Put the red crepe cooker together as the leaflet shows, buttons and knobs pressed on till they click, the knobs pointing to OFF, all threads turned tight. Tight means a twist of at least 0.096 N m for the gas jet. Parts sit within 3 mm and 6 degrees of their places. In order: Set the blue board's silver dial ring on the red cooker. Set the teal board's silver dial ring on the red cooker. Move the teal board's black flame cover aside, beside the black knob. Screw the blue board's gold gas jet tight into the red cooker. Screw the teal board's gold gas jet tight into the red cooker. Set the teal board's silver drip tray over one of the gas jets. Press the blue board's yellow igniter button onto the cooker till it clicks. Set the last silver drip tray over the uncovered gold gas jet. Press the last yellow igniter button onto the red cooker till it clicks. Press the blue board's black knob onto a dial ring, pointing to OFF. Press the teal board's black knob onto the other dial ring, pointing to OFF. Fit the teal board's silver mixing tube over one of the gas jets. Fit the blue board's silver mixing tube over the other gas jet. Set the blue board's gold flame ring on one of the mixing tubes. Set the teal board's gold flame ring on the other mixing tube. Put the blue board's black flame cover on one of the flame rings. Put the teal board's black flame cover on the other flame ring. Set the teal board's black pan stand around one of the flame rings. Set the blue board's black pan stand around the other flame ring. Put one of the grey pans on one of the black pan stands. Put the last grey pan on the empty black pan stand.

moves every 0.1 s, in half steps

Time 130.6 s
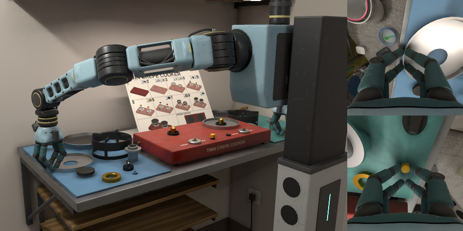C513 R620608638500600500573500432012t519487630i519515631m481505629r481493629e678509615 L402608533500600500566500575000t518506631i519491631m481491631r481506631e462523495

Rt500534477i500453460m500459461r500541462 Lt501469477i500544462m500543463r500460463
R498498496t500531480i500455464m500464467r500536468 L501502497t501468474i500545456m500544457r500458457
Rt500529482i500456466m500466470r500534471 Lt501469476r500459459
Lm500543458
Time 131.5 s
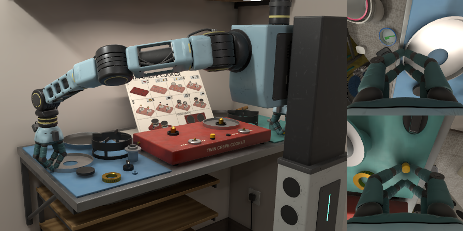C513 R620608638500600500573500432010t519489629i519515631m481504628r481494628e678509615 L402608533500600500566500575000t518504629i519493630m481493630r481504630e462524496

R496470495
R485460491 L501500497
R470456486 L501494497
R453452481 L501474497
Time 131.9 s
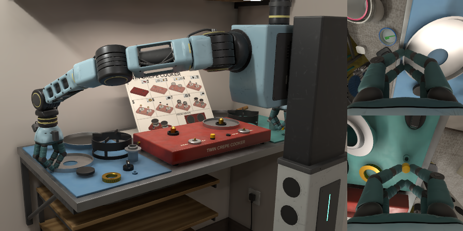C513 R617601637500600500573500432010t519489629i519515631m481504628r481494628e679507614 L402608533500600500566500575000t518504629i519493630m481493630r481504630e462523495

R437450474 L502446499
R428452467 L507414501
R422454463 L513388505
R420458459 L529376512
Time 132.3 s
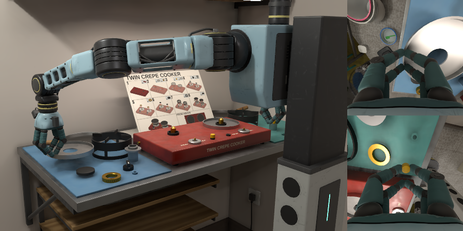C513 R605593631500600500573500432010t519489629i519515631m481504628r481494628e677512618 L403594534499600500566501575000t518504629i519493630m481493630r481504630e463519490

R418462458 L546376522
R419468456 L571394535
R418470454e434572549 L591414547
R419474451 L606438558
